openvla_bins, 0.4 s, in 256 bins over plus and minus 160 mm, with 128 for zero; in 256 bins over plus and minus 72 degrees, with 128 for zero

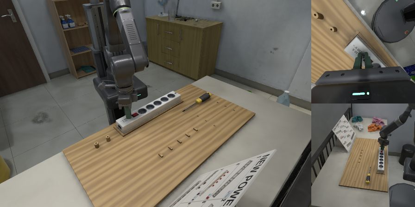R -116 49 774, 3 82 58, -4 -58 82, 8. Base. Camera 556, -3 -82 -58

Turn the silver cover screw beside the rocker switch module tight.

128 129 128 128 127 127 53 128 128 128
